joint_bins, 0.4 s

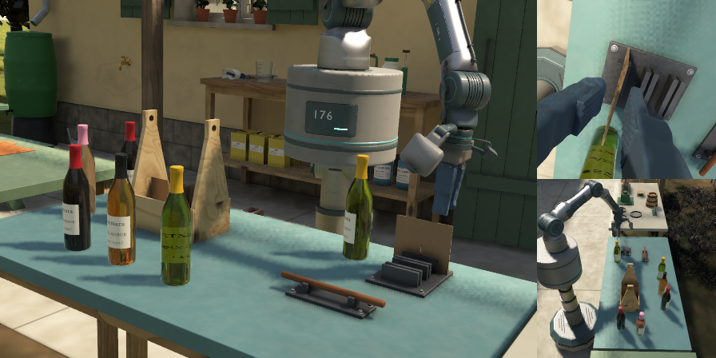R joints -33 68 76 -4 40 144, 562 335 155, -3 -8 -100, 95 -30 -1, 22. Torso joints 383. Base. Camera 1917 372 514, -93 -29 -23, -30 95 4

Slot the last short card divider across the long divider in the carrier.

127 144 118 127 122 130 62 128 128 128 128
